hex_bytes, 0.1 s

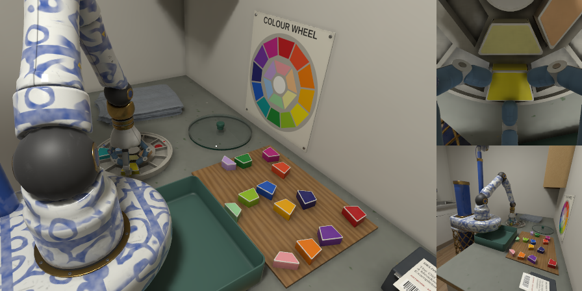R -260 584 727, 0 100 -4, 93 -1 -36, 39, tips 0 -28 133, 24 14 133, -23 14 133. Base. Camera 614, 2 56 83, 100 -3 0

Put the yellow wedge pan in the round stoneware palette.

7FF8007D7800800800B738007E68068148148057F380D806800800800
